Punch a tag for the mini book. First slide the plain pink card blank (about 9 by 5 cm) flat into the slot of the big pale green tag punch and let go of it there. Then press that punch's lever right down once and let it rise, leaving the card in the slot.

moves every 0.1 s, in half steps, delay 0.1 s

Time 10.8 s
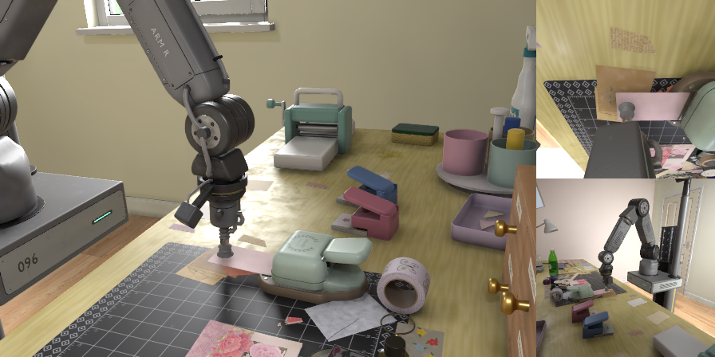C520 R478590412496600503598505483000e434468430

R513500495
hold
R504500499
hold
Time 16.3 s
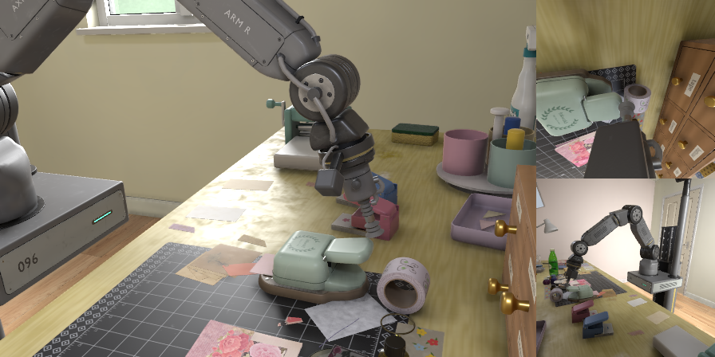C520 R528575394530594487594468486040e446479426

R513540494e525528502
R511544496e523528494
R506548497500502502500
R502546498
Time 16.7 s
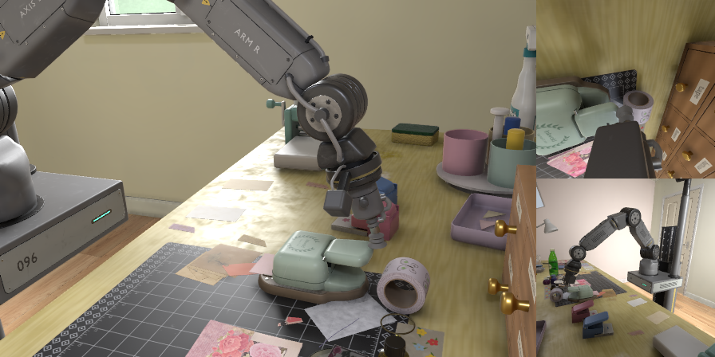C520 R531580393531594487594468486040e449484426

R500548498500500502500
R500552500
R500554500
R502542498
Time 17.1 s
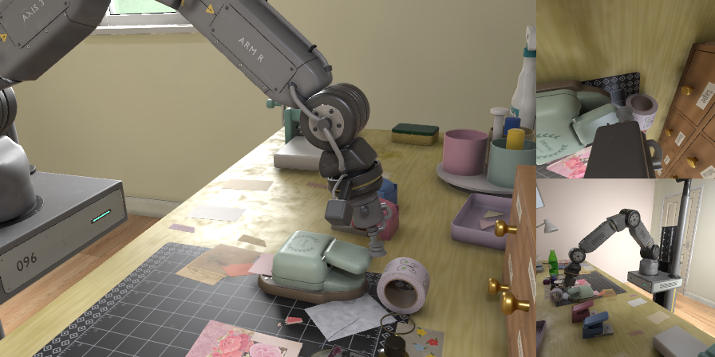C520 R531584393529595488594469486040e451486426

R500538498
R499538496
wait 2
R499526496
R499512496
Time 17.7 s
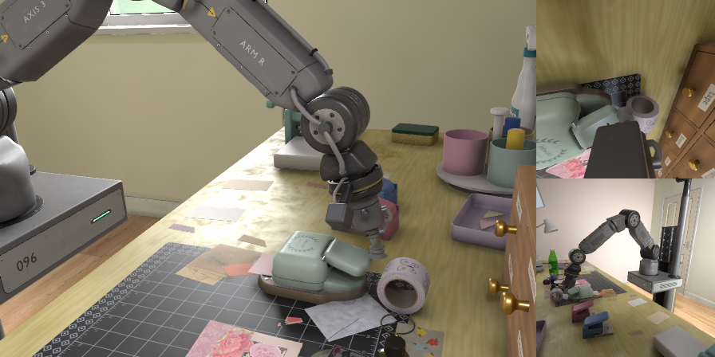C520 R531584393529595487594469486040e451486426

R499500496
R497496496
R496496499
R494492501
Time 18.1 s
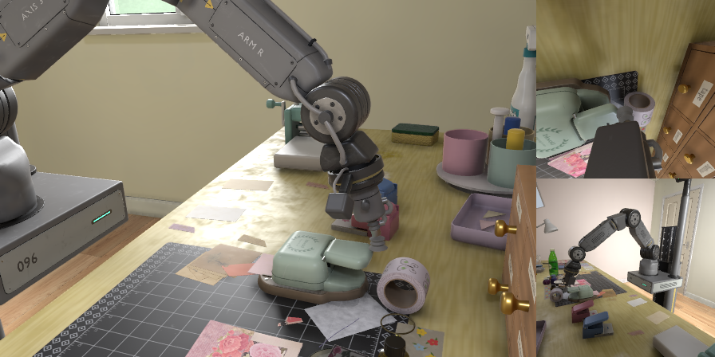C520 R531580393529595487594469486040e449484426

R492490501
R492486501
R490474502
R489464504500500498500
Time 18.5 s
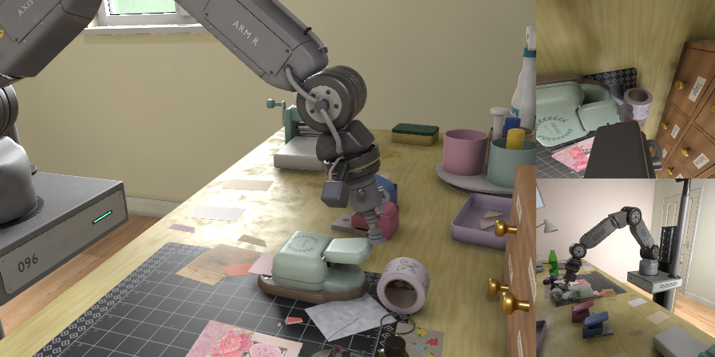C520 R530577394529595487594469486040e448482427

R479448510497500494500
R470432514496500489500
R461428517495500485500
R455434519493500485500
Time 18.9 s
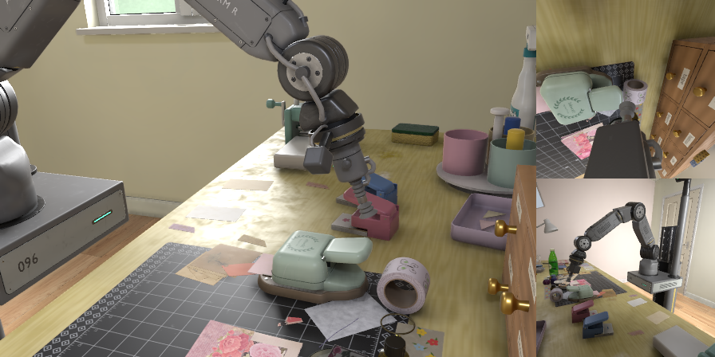C520 R525566396534593486592464486040e440473429

R453444521491500483500
R457454518493500483500
R468468514493500485500
R479480508494500489500
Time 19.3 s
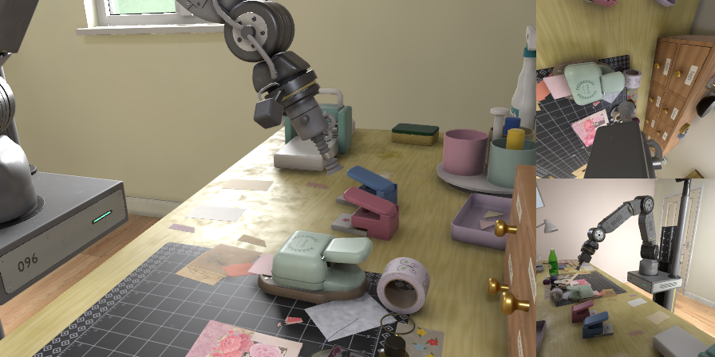C520 R514552400547586480586450489040e421460434

R491490504497500492500
hold
hold
hold
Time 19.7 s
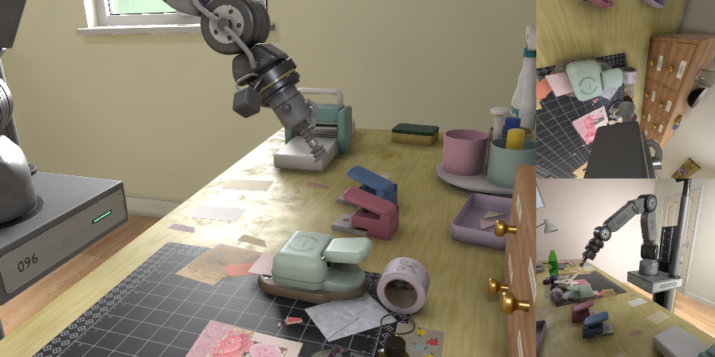C520 R512550401551583478584446490040e419459434

hold
hold
hold
hold
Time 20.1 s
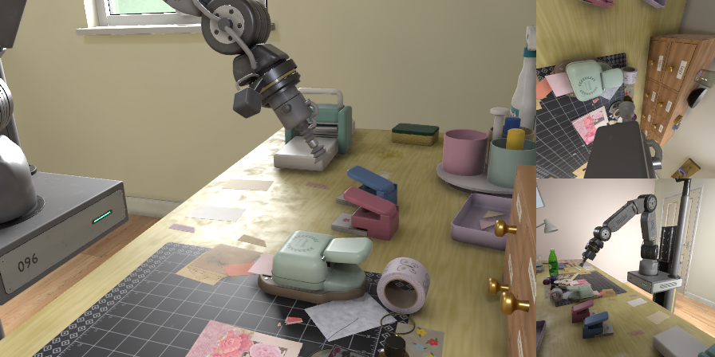C520 R513550401551583478584446490040e419459434

hold
hold
hold
hold
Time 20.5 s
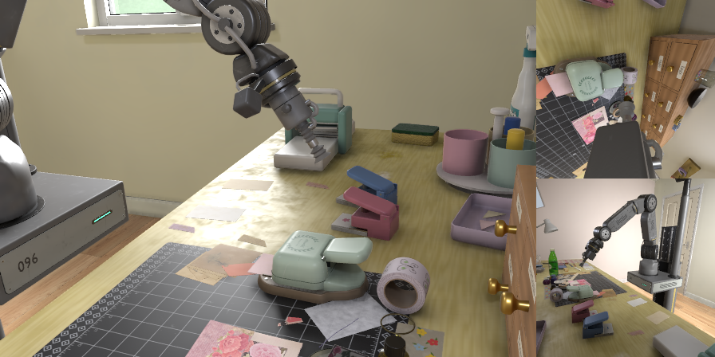C520 R513550401551583478584446490040e419459434

done
